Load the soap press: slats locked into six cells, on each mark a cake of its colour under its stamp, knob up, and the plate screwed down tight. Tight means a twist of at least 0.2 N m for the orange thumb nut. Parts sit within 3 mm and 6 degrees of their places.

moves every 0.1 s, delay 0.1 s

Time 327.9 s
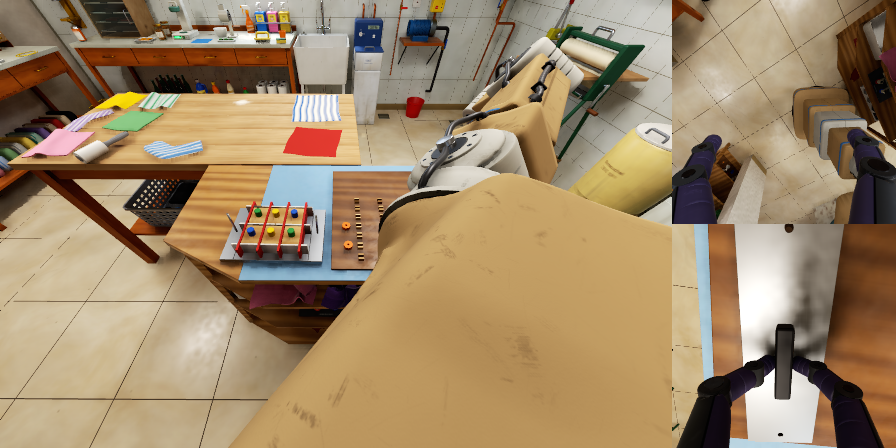C550 R597631393500600500400500492014t500484646i500514647e574532346 L384556195500600500551500586126t500575646i500426647e417479149 E440550

R501492498t500522489
R500484498
R497472498500499500500
R492460497500497500500
R486455495500494500500
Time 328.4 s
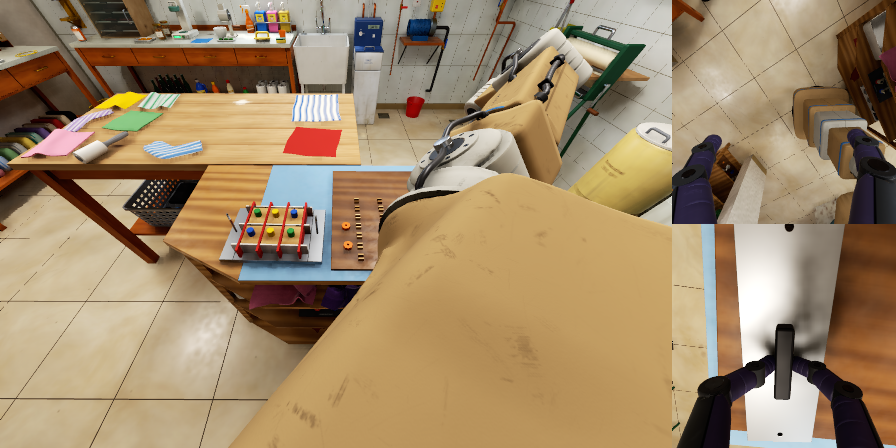C550 R596627392500600500400500492011t500485645i500513646e575529344 L384556195500600500551500586126t500575646i500426647e417479148 E440550

R478456493500492500500
R469463491500489501500
R462468490500486501500
R455476488499484501500
R450482487499482500500
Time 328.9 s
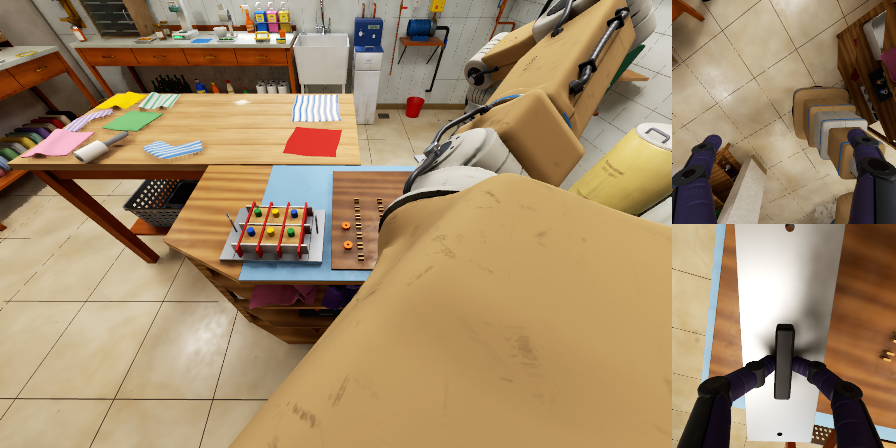C550 R584608390500600501403501475011t500485645i500513646e576512338 L384556195500600500551500586126t500575646i500426647e417479149 E440550

R447488486500481501500
R445492486500480501500
R446496486499481501500
R447497486499481501500
R446497486500480501500
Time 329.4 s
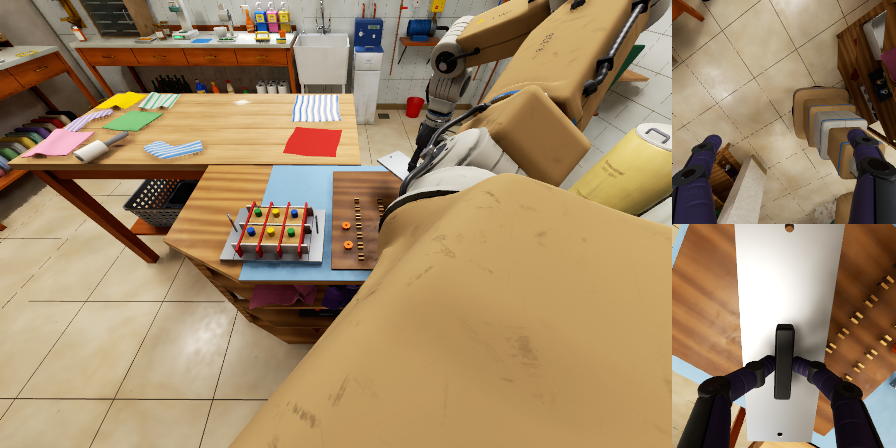C550 R557603384501600500417501445011t500485645i500513646e574507338 L384556195500600500551500586126t500575646i500426647e417479149 E440550

R447497486500481501500e488511515
R446497486500481501500
R447497487500481501500
R447497487500481501500e474508520
R447496486499481501500e466501519
